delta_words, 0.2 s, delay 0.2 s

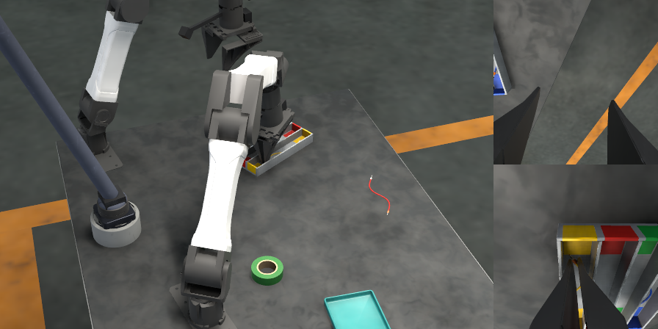R 22 1132 1481, 11 98 17, -84 0 54, 6. L -88 1018 1724, 1 100 2, -51 -1 86, 75. Camera 1152, -1 61 79, 100 2 0

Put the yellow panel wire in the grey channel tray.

R right 1 up 20 away 4 tipaway 1 L right 0 tipaway 0 close 1
